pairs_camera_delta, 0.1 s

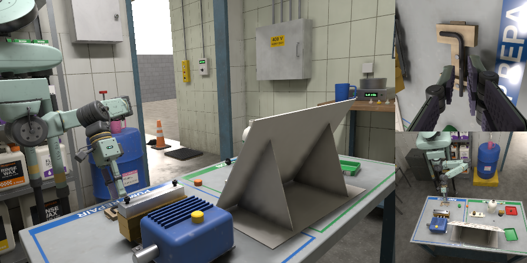R -222 170 801, 39 90 -20, -52 39 76, 15. Base. Camera 361, -6 -98 -20

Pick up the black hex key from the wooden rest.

position x=+1 y=+1 z=-1 rotation rx=+0.2 ry=-0.2 rz=+0.4 | base forward=+0 left=+0 turn_left=+0.0
